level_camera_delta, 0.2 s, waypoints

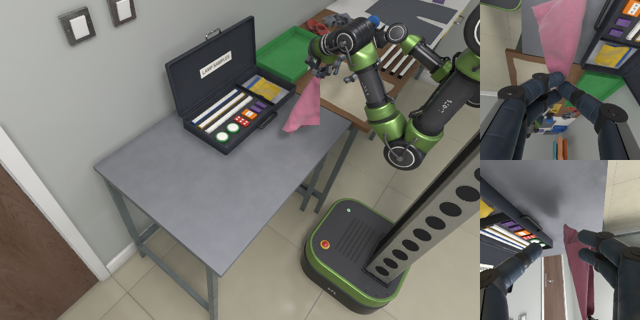R 451 738 1066, -53 74 -40, 60 0 -80, 41, tips 0 -29 146, 12 28 146, -12 28 147. L 292 599 883, 18 89 42, -87 -6 49, 0, tips 0 7 145, 12 -4 147, -12 -4 147. Base. Camera 1761, 4 77 63, 100 -5 0

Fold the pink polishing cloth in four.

R500500500t500500500i500500500m500500500 L521496522506507501500t500488495i500510495m500510495 B500500500
